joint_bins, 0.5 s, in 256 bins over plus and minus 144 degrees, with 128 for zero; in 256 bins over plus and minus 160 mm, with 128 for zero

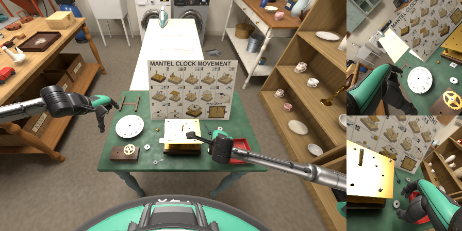R joints 29 51 -74 121 4 -84 99, 357 -169 916, 1 1 -100, 90 -43 1, 38, tips 15 20 124, 24 74 126, 6 73 125, -10 40 66, -21 39 59. L joints 64 78 -87 122 45 -45 47, 426 252 1032, 1 1 -100, -97 25 0, 72, tips 15 12 123, 15 -106 124, 6 -44 74, -10 -40 66, -22 -40 60. Torso joints 436. Base. Head 0 52. Camera 77 0 1489, 62 0 -78, 0 -100 0

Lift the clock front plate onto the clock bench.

128 128 128 128 128 128 128 179 128 105 128 121 153 127 128 105 88 128 128 128 128 128 128 128 128 128 128 128 128 128 192 128 128 128 128 128 128 128 128 128 128 128 128 128 128 128 128 128 128 128 128 128
